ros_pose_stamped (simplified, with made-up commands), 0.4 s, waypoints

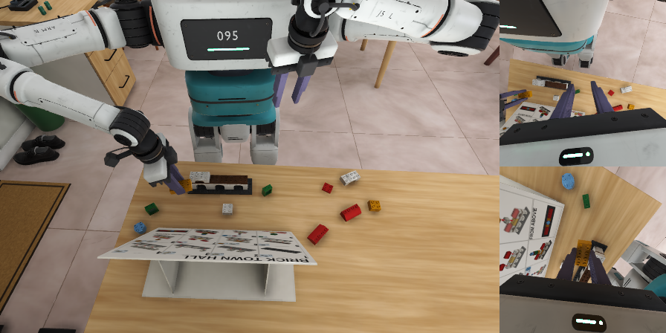R 342 -168 120, -3 15 -99, -99 -16 0, 30. L 235 138 340, -20 -4 -98, -23 97 0, 41. Base. Camera 706 16 741, -56 4 -83, 6 100 1
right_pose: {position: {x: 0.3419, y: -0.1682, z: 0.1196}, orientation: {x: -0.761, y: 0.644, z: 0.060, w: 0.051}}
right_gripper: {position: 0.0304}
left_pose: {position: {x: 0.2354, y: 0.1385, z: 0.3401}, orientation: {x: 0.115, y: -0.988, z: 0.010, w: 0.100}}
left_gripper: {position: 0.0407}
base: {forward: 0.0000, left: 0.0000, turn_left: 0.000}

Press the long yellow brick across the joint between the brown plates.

right_pose: {position: {x: 0.3008, y: -0.0860, z: 0.1194}, orientation: {x: -0.699, y: 0.711, z: 0.053, w: 0.054}}
right_gripper: {position: 0.0000}
left_pose: {position: {x: 0.2358, y: 0.1385, z: 0.3395}, orientation: {x: 0.115, y: -0.988, z: 0.011, w: 0.100}}
